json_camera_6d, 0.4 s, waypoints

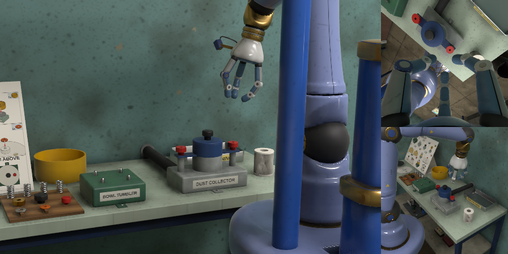R 122 -88 1691, -26 96 12, 81 15 57, 34, tips 0 -25 147, 21 12 146, -21 13 146. Base. Camera 521, 1 -98 -22
{"arm": {"position": [0.122, -0.088, 1.691], "rotation": [-0.530, -0.243, 0.812, 0.806, 0.153, 0.572], "gripper": 0.034, "thumb": [0.000, -0.025, 0.147], "index": [0.021, 0.012, 0.146], "middle": [-0.021, 0.013, 0.146]}, "base": [0.000, 0.000, 0.000]}

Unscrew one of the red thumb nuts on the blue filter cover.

{"arm": {"position": [0.120, -0.082, 1.691], "rotation": [-0.010, -0.120, 0.993, 0.965, 0.261, 0.041], "gripper": 0.034, "thumb": [0.000, -0.025, 0.147], "index": [0.022, 0.012, 0.147], "middle": [-0.022, 0.013, 0.147]}, "base": [0.000, 0.000, 0.000]}
